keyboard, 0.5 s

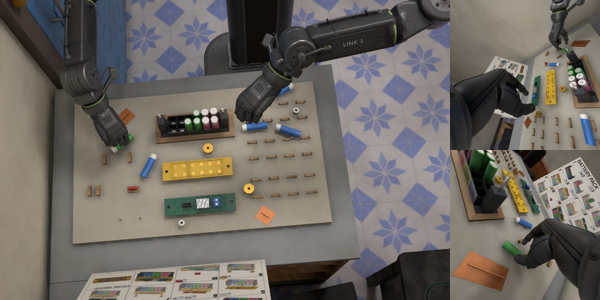R -338 1309 485, -8 100 -5, 61 1 -79, 13, tips 13 22 104, 13 58 106, 5 36 62, -8 34 55, -18 33 50. L -12 1162 478, -10 98 -20, 79 20 58, 11, tips 13 -23 105, 13 -56 106, 5 -37 62, -8 -34 55, -18 -33 50. Base. Camera 1364, -5 95 32, 100 6 0

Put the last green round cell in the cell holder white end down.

R> d14 r6 w12 k18 j22
